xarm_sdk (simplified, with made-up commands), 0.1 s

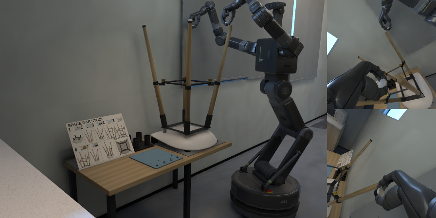R 473 -460 1456, 22 -6 -97, 98 2 22, 18, tips 15 29 124, 24 61 126, 6 63 125, -10 43 55, -22 42 51. L 349 -69 1450, 18 -4 -98, -68 72 -16, 18, tips 16 -29 124, 24 -62 125, 7 -63 125, -10 -43 56, -22 -42 51. Base. Camera 1219 1861 1266, -20 -96 -21, -98 21 0
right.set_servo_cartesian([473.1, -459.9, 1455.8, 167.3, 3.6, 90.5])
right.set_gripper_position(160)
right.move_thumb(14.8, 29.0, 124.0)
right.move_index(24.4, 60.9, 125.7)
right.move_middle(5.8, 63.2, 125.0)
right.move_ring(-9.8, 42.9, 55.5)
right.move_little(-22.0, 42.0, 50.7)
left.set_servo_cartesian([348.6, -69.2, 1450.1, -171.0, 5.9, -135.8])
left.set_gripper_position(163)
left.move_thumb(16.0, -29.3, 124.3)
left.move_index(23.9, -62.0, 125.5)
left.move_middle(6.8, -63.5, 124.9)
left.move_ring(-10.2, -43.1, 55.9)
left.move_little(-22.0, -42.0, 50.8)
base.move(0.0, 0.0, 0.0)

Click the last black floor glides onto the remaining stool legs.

right.set_servo_cartesian([495.8, -482.1, 1465.4, 168.5, 4.9, 81.1])
right.set_gripper_position(28)
right.move_thumb(16.9, 48.0, 118.1)
right.move_index(22.1, 49.2, 121.7)
right.move_middle(5.7, 54.9, 121.8)
right.move_ring(-9.9, 42.7, 55.6)
right.move_little(-21.6, 42.0, 50.7)
left.set_servo_cartesian([334.3, -85.6, 1470.3, -170.6, 6.2, -137.3])
left.set_gripper_position(34)
left.move_thumb(17.2, -48.3, 118.3)
left.move_index(22.2, -52.4, 122.3)
left.move_middle(6.5, -53.5, 120.4)
left.move_ring(-10.5, -43.1, 55.5)
left.move_little(-21.6, -42.0, 50.8)
base.move(0.0, -0.1, 0.0)
